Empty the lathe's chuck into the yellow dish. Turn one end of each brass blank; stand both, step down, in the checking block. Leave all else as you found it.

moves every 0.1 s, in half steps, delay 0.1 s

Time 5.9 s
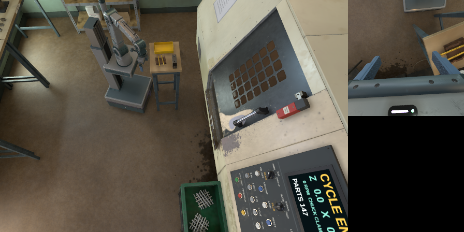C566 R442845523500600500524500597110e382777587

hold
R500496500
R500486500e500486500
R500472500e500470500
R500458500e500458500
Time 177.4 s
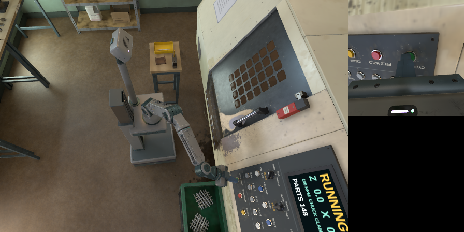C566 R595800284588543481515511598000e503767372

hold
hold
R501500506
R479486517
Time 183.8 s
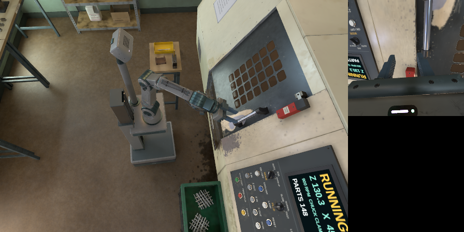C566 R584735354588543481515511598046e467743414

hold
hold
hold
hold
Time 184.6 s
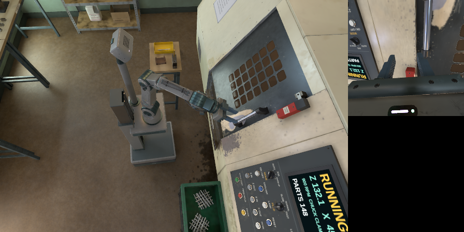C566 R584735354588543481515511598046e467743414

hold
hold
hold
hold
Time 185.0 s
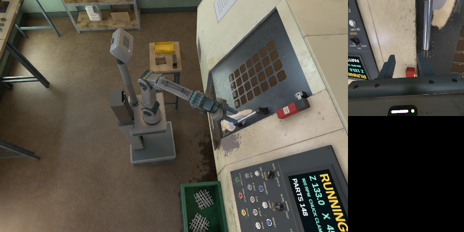C566 R584735354588543481515511598046e467743414

hold
hold
hold
hold
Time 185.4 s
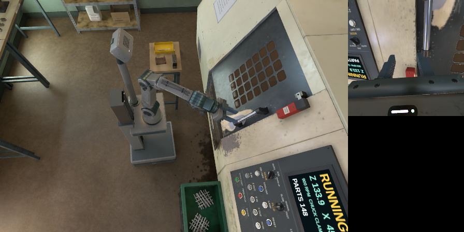C566 R584735354588543481515511598046e467743414

hold
hold
hold
hold
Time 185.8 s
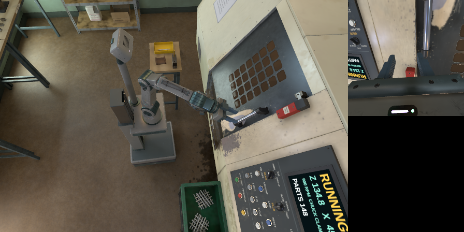C566 R584735354588543481515511598046e467743414

hold
hold
hold
hold
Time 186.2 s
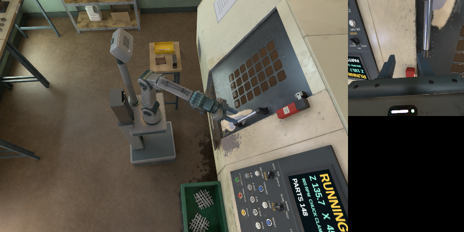C566 R584735354588543481515511598046e467743414

hold
hold
hold
hold
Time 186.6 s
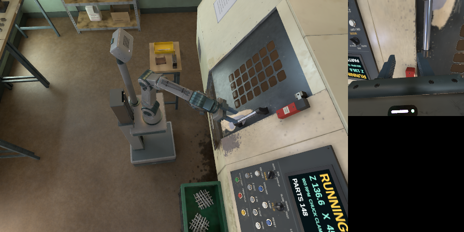C566 R584735354588543481515511598046e467743414

hold
hold
hold
hold
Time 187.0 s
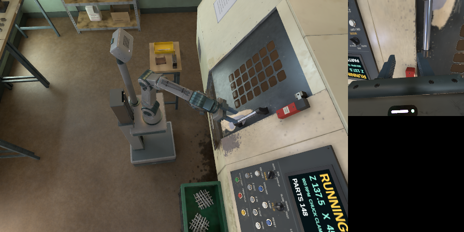C566 R584735354588543481515511598046e467743414

hold
hold
hold
hold
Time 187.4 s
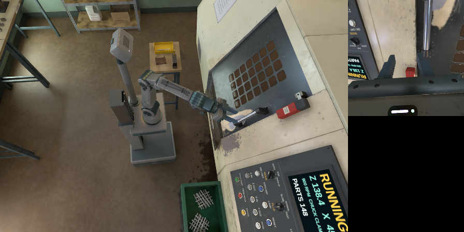C566 R584735354588543481515511598046e467743414

hold
hold
hold
hold
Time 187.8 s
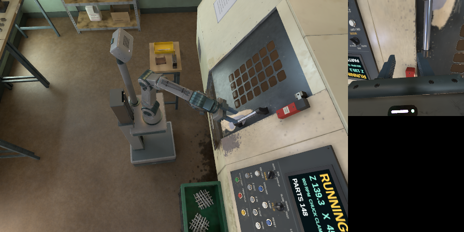C566 R584735354588543481515511598046e467743414

hold
hold
hold
hold
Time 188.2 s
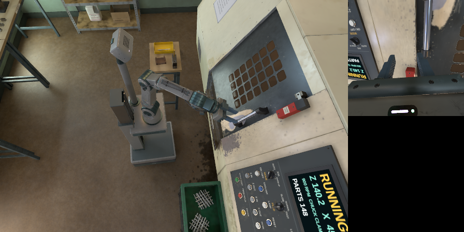C566 R584735354588543481515511598046e467743414

hold
hold
hold
hold
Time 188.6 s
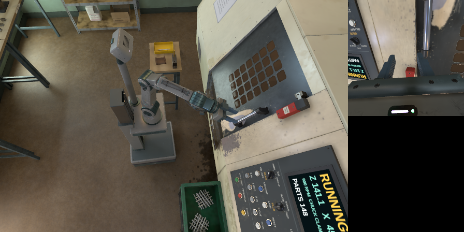C566 R584735354588543481515511598046e467743414

hold
hold
hold
hold
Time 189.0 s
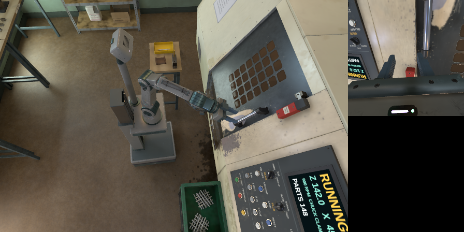C566 R584735354588543481515511598046e467743414

hold
hold
hold
hold
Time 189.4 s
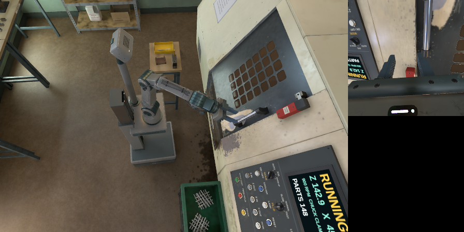C566 R584735354588543481515511598046e467743414

hold
hold
hold
hold
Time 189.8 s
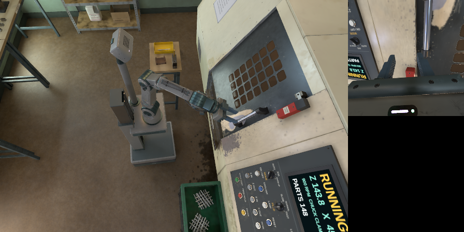C566 R584735354588543481515511598046e467743414

hold
hold
hold
hold
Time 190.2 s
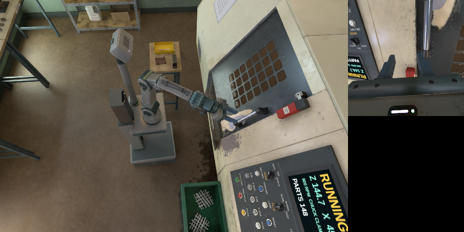C566 R584735354588543481515511598046e467743414

hold
hold
hold
hold
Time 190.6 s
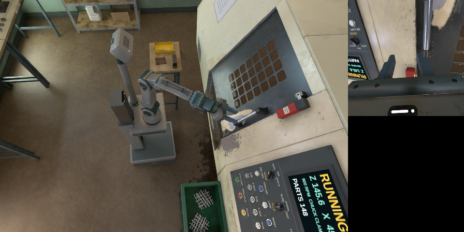C566 R584735354588543481515511598046e467743414

hold
hold
hold
hold
